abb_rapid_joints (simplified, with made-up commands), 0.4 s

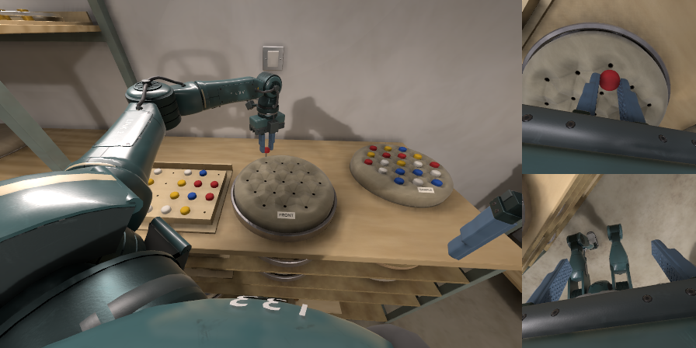R joints 119 44 -87 122 -60 98 -99, 323 -141 272, 0 0 -100, 0 -100 0, 110. L joints 100 49 -100 71 -83 90 -92, 550 360 139, -1 0 -100, 92 -39 -1, 26. Torso joints 357. Base. Head 36 40. Camera 98 51 474, 62 45 -64, 59 -80 0
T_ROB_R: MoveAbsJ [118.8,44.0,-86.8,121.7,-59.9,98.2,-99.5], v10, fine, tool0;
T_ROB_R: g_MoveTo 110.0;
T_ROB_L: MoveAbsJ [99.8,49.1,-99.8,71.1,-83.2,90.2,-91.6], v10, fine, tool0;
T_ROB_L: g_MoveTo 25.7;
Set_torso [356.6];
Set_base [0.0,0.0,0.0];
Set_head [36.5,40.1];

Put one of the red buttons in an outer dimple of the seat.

T_ROB_R: MoveAbsJ [118.9,43.9,-86.7,121.6,-59.8,98.2,-99.5], v10, fine, tool0;
T_ROB_L: MoveAbsJ [98.6,48.9,-102.4,71.3,-82.8,86.6,-91.4], v80, fine, tool0;
T_ROB_L: g_MoveTo 0.3;
Set_torso [355.7];
